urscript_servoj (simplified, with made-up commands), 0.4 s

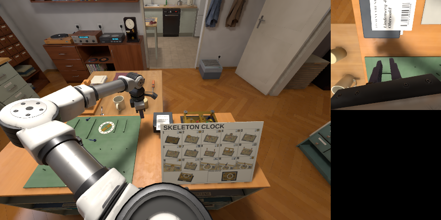R joints -61 106 104 98 75 75 44, 747 120 126, -1 -1 -100, -97 -23 1, 21. Torso joints 668. Base. Camera 251 -2 662, 70 -2 -71, -3 -100 0
servoj([-1.0607, 1.8433, 1.8127, 1.7146, 1.3073, 1.3027, 0.7600])
rq_move(206)
set_torso([0.668])
set_base([0.000, 0.000, 0.0000])

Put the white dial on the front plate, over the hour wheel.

servoj([-1.1685, 1.8123, 1.8618, 1.5784, 1.3057, 1.2898, 0.7219])
